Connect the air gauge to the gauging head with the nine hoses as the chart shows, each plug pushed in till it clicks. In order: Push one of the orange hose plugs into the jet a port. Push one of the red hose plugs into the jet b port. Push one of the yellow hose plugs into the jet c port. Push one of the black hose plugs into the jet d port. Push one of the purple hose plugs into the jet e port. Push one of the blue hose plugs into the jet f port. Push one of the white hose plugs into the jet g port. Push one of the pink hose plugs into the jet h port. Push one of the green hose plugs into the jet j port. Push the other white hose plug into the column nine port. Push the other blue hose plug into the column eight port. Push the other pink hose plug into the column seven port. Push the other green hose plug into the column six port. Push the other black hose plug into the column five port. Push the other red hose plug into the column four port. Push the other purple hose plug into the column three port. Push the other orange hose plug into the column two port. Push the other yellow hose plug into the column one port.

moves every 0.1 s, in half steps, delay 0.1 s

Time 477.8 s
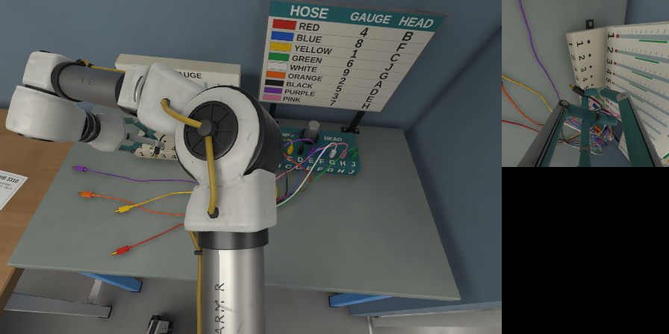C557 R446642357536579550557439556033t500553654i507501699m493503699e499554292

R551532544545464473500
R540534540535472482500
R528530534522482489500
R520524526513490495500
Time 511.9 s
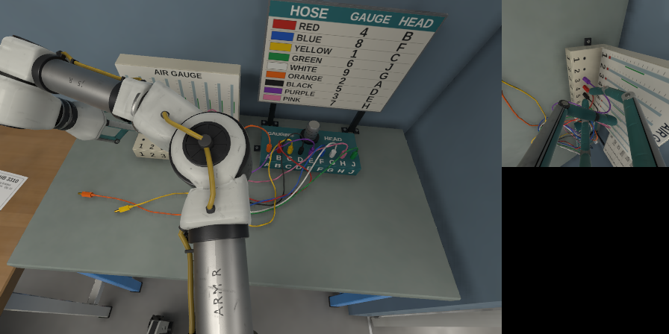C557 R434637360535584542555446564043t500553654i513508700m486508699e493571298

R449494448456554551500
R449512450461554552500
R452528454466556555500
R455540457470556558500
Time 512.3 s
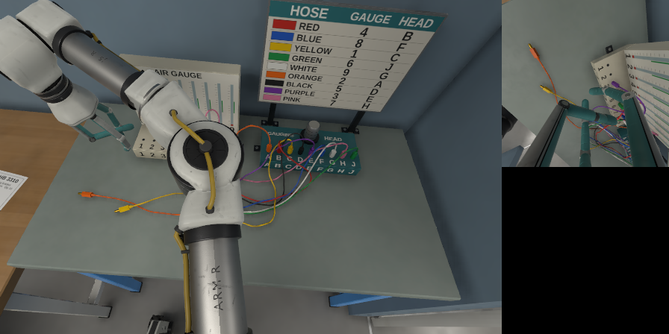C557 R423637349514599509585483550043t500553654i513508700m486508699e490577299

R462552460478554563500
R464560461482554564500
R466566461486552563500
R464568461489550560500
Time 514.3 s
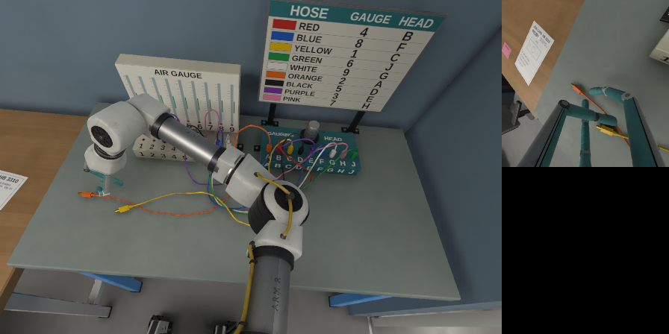C557 R404661335449586503586551494043t500553654i513508700m486508699e521616297

R463530480502504500500
R465532481500504500500
R475530487500504500500
R486528491
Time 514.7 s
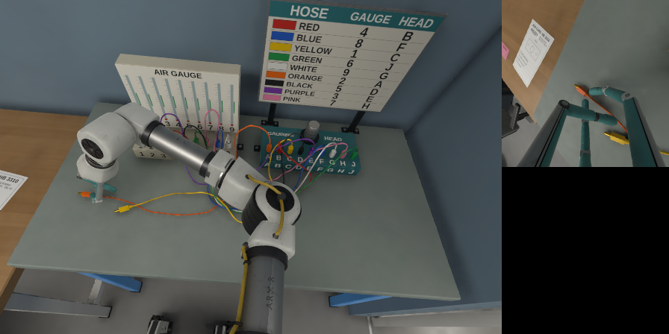C557 R398666332449586505586551492043t500553654i513508700m486508699e517618297

R495520495
R497514497
hold
R498504499
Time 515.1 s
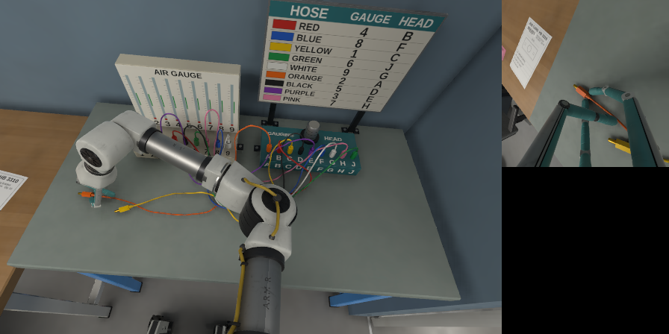C557 R397670331449586505585551491043t500553654i513508699m486508699e516620297

Rm500501501
Ri501502501
Ri501503501m500503501
Ri502504502m500504502
Ri502505502m499505502
Ri487495497m513495497
Ri480491494m521491494
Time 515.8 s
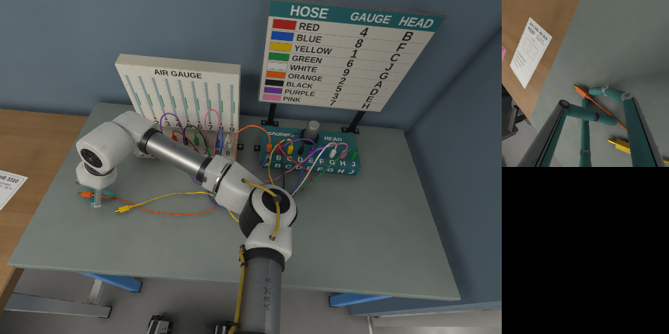C557 R397670331449586505585551491042t500553654i513508700m488507700e516620297

Ri483492495m517492495
Ri487498497m514498496
Ri486501497m513501497
hold
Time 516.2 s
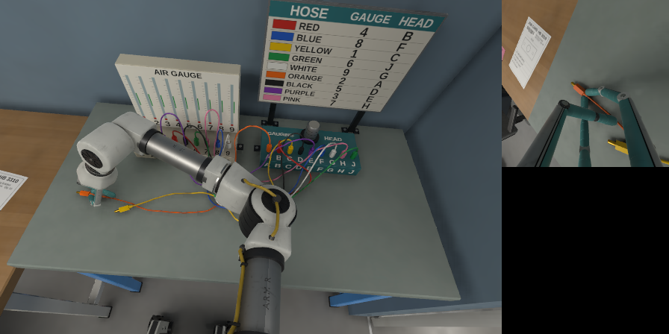C557 R396671331449586505585551491033t500553654i508502699m493502699e516620297

Ri486500496m513500496
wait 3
R500492500
R500482502500498498500
R504464507500492490500
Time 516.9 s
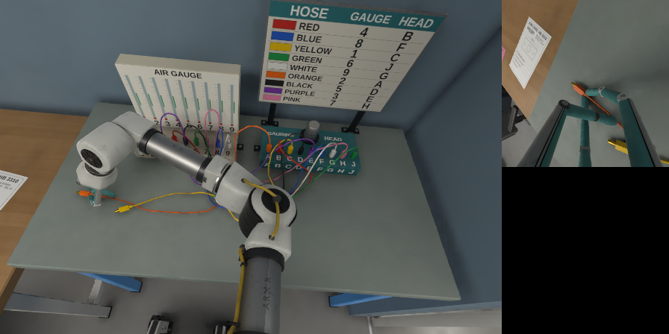C557 R397670331449586505585551491033t500553654i508503700m493503700e516620297

R503448512500484482500
R504432518501472469500
R505426521502462456500
R510424526504454448500
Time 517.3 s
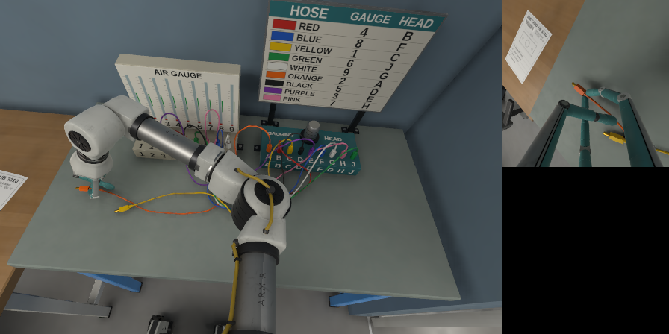C557 R398663333457590501590543499034t500553654i508504700m493503700e511612299

R513428528507450441500
R519434530511448440500
R524442531515446441500
R528450533520448444500
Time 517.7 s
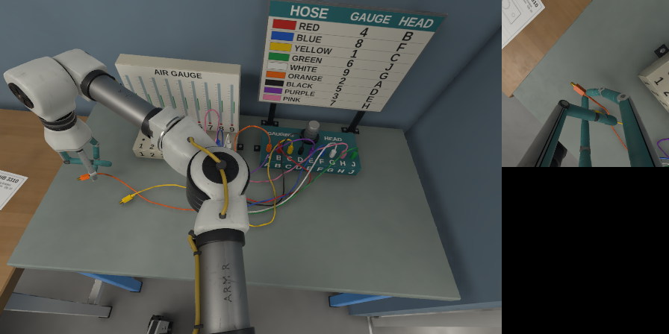C557 R403652338490599496596511527034t500553654i508504700m493503700e489593300

R532458534524448445500
R535468537531450446500
R540476538535450447500
R544486539539448448500
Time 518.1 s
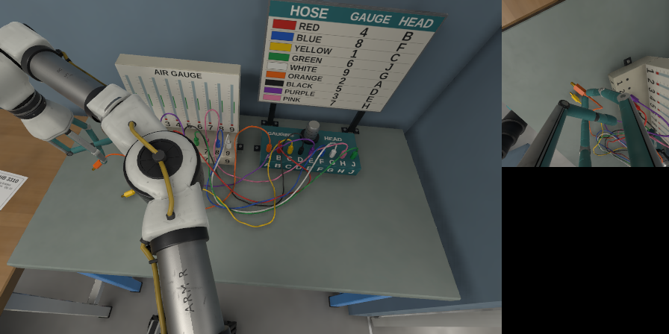C557 R411644345522597511580476555034t500553654i508504700m493503700e474580296

R549492542542448449500
R552502546544448453500
R554510547548448458500
R552520549547450464500
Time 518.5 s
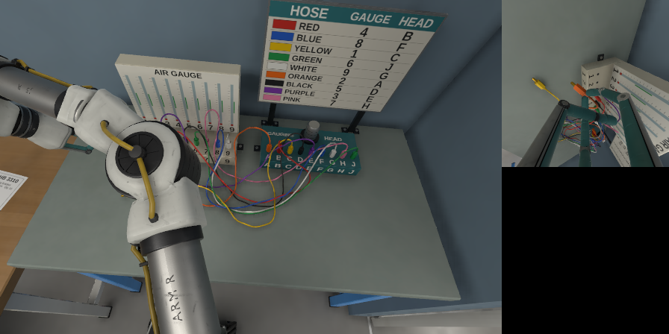C557 R420642355541580544547440565034t500553654i508504700m493503700e475573295

R550526548544454469500
R544532547538464477500
R537532545529472483500e529514510
R527530537516484490500e521520510
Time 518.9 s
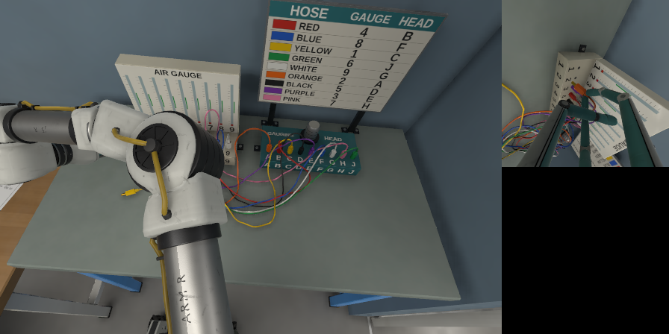C557 R429644366538556574516417554034t500553654i508504700m493503700e482569295

R521524530509492494500
R511514520
R505508511502498500500
hold
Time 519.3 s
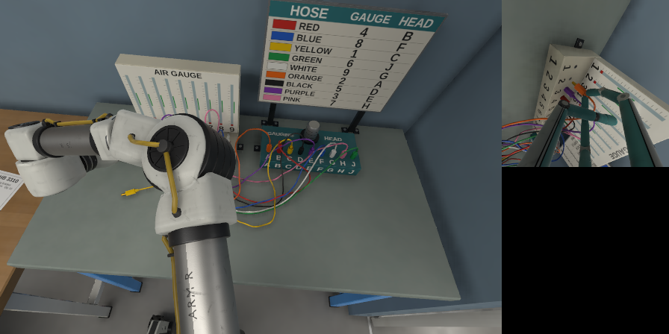C557 R433649373535548581508413548034t500553654i508504700m493503700e485572297

hold
hold
R500498498
hold
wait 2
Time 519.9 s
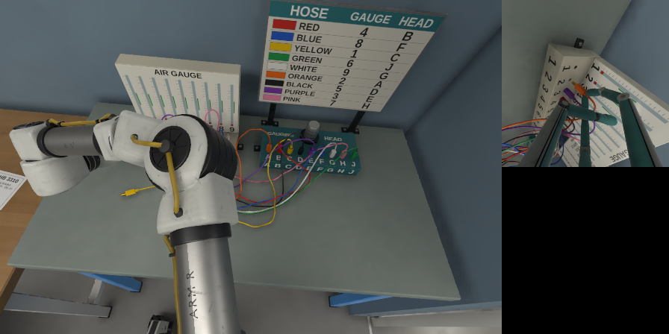C557 R434649374534548581508413548034t500553654i508504700m493503700e486572297

R495500495500500502500
R494504491
R494506491
R497504495
R500504498
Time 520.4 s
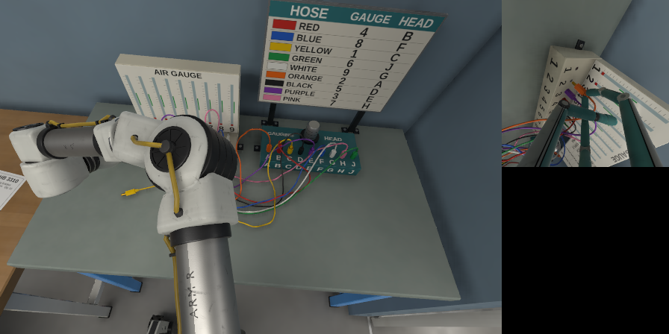C557 R433650373534548581509413548034t500553654i508504700m493503700e485572297

R502504501
R503504503
R503504503
R500506500
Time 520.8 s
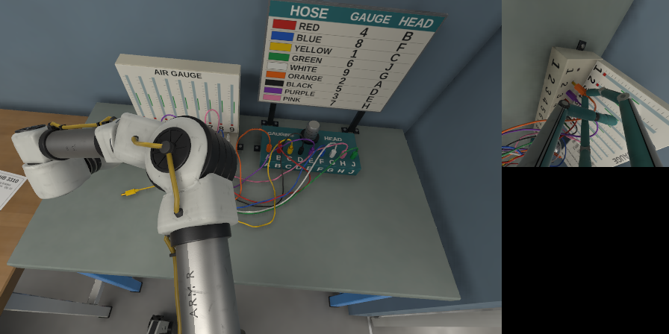C557 R434651373534548581509413548034t500553654i508504700m493503700e486573297

R497508497
R497508495
R497508497
hold
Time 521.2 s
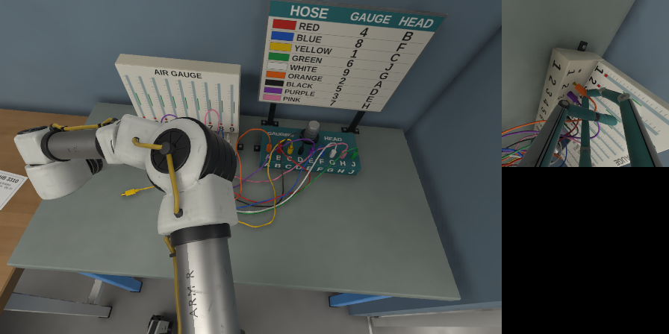C557 R434653373534548581509413548035t500553654i507506700m493504700e485574297

hold
hold
R497512495491500512500
R496520491483502524500
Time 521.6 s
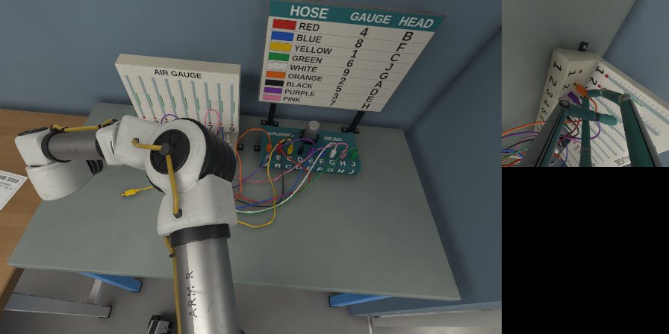C557 R434653373534548581509412548035t500553654i507507700m492505700e485574297

R498526490485502524500
R498530492
R496532493i487491495m514492495
R495534495i487488494m514488494
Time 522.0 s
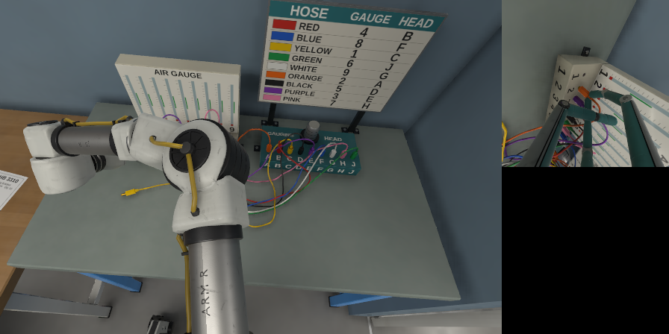C557 R433656372529556578519417553042t500553654i507513701m492512701e490575298

R495530495i487488495m514488495
R494524493
R496522491
hold
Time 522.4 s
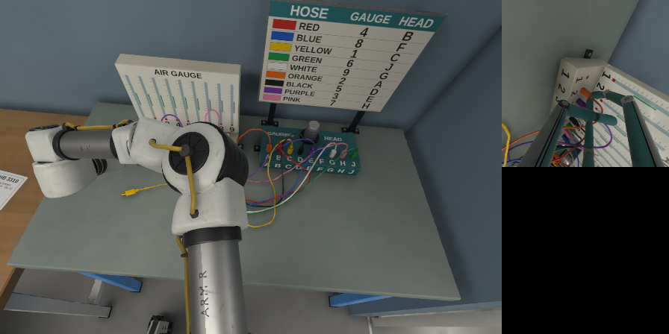C557 R433658372529556578520417552046t500553654i508515701m493515701e490577299

R496518493
hold
hold
R498506500
R499492506
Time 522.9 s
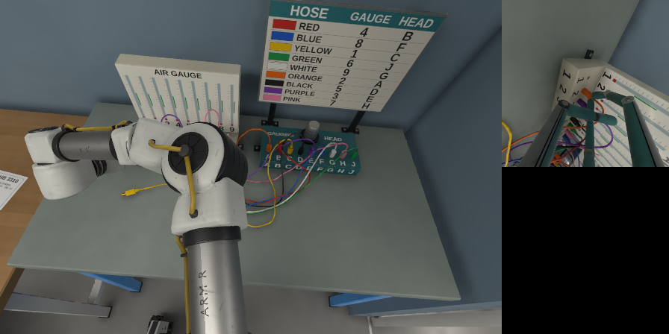C557 R433658371529556578520417552048t500553654i508517701m493517701e490577299

R502484510
R502480510
R501484506
R499488502i487497495m514496495
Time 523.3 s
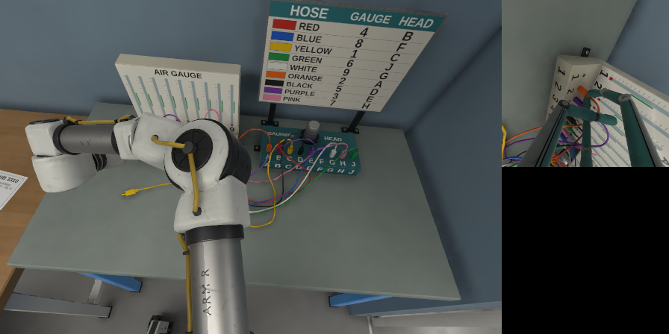C557 R433655373528557577520418553036t500553654i508507700m493506701e491575298

Ri487500496m513500496
Ri488501496
Ri488501497
hold
hold
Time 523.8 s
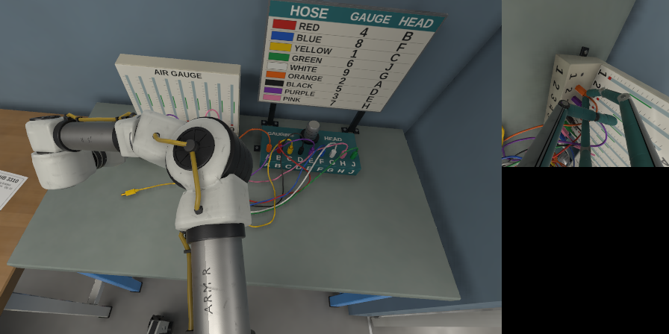C557 R433655373528558577520418554035t500553654i507505700m492505700e491574298

Ri507504500m493504500
Ri510506499m490506500
Ri513507499m487507500
Ri504502500m496502500
Ri498498500m503498499
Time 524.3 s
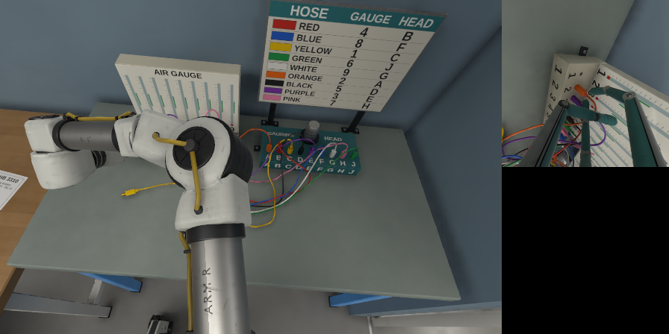C557 R433654373528557577520418554046t500553654i514509700m485509700e491574298

Ri495497500
Ri497497500m504498500
Rm502499500
hold
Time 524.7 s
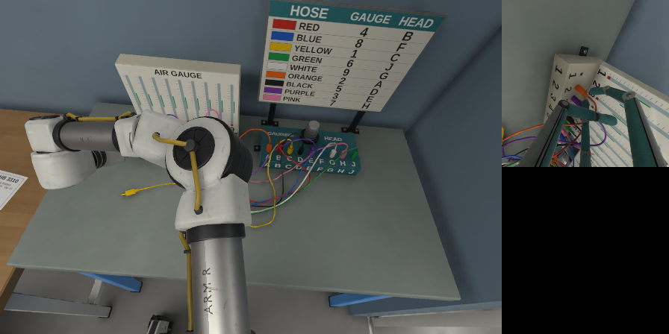C557 R433655373528557577520418554044t500553654i514508699m486508700e491574298

hold
R497492495
R496484491496502501500
R494470485489506505500
R491456479479512509500
R490442474469520515500
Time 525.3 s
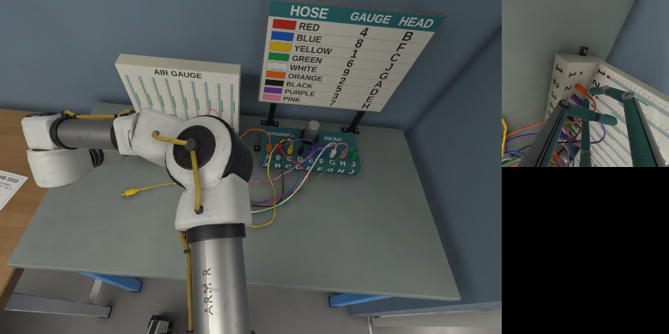C557 R433653372529559575521420556043t500553654i514507700m487508700e492573298

R491434469455528521500
R494436464447534529500
R497448460442538534500
R505466458440540541500
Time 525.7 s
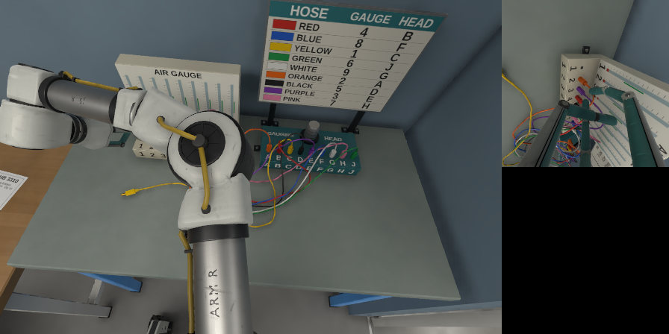C557 R432644366530578554539438568043t500553654i514507700m487508700e493571297

R510484457441542547500
R519506459444542550500
R522524462449540553500
R523540466451540554500
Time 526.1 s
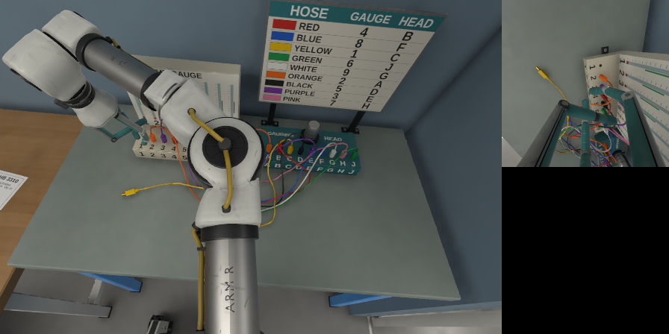C557 R432641356515598516568478570043t500553654i514507700m487508700e499576299

R522548470456540557500
R520556471460540558500
R518560471466538557500
R511558469472532549500
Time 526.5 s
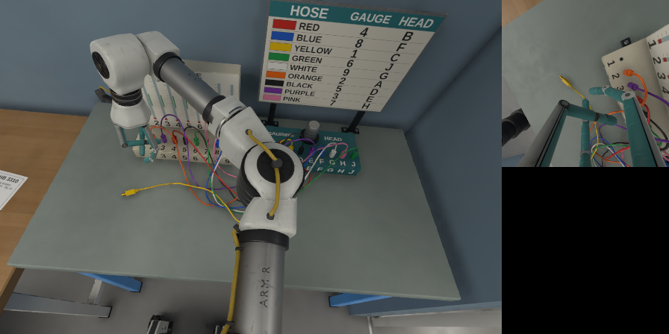C557 R434650349481598490583522551043t500553654i514507700m487508700e516592300

R504552472478524540500
R499538478487516525500
R496524484493508514500
R495512489
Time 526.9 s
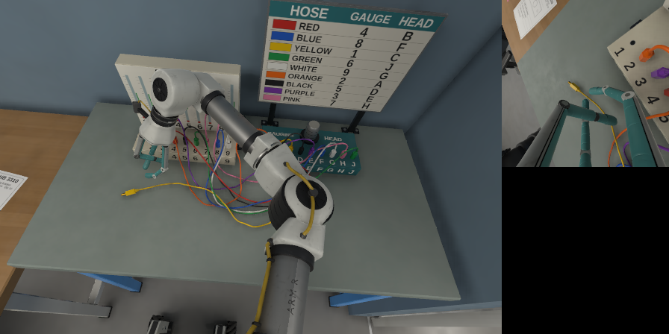C557 R434658344455587482581549532043t500553654i514507700m487508700e531609295

hold
hold
hold
R492502494
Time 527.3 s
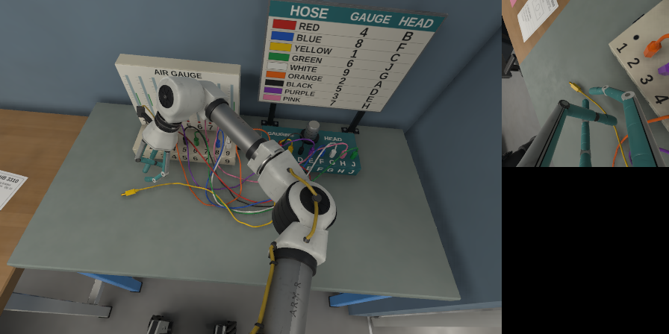C557 R434660343452586481580551531043t500553654i514507700m487508700e532611295

R487508489
R476518477
R470524468
R465528465
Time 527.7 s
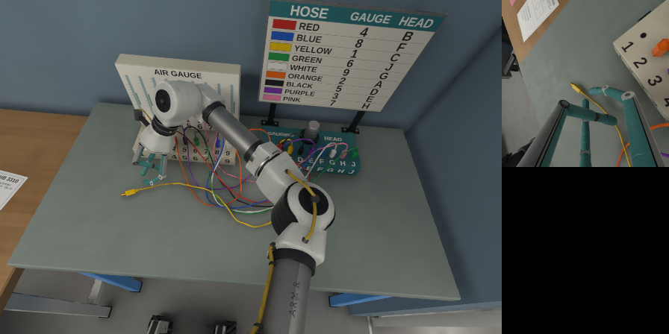C557 R431662340452586481580551531043t500553654i514507700m487508700e532612295

R468530468
R476530475
R486530483
R492522492
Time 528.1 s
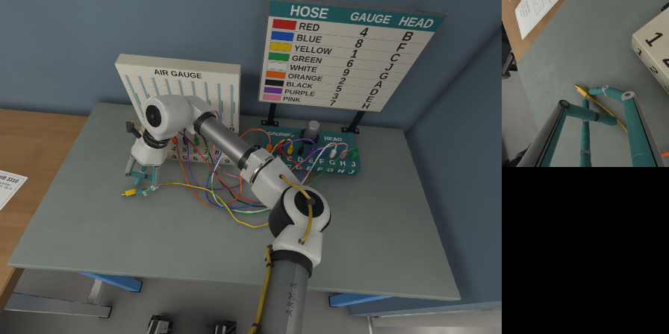C557 R426668335452586481580551531043t500553654i514507700m487508700e531615294

R497514497
R498508499
hold
Ri499502500m499501500
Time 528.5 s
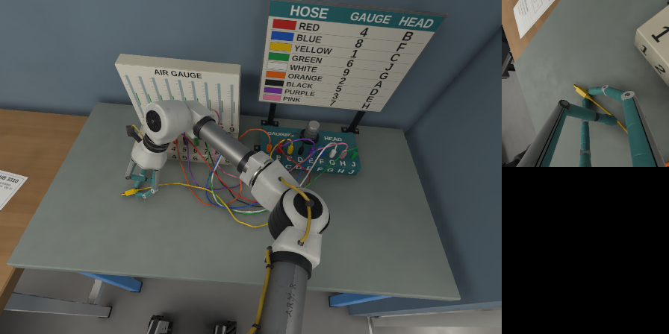C557 R426670335452586481580551531042t500553654i513507699m487507699e531617294

Ri500503501m499502501
Ri500505501m499504501
Ri500506501m499505502
Ri500507502m499506502
Ri486496498m514495498
Ri480492495m520492495
Ri485493496m515493496
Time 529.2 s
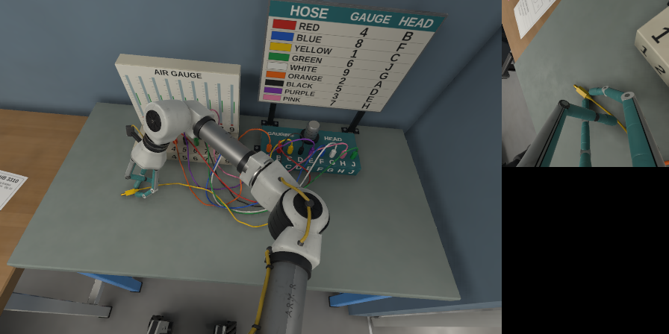C557 R426670335452586482580551531040t500553654i510507699m489507700e531617294

Ri489500498m512499497
Ri489502498m512502498
hold
Ri490501497m512501497
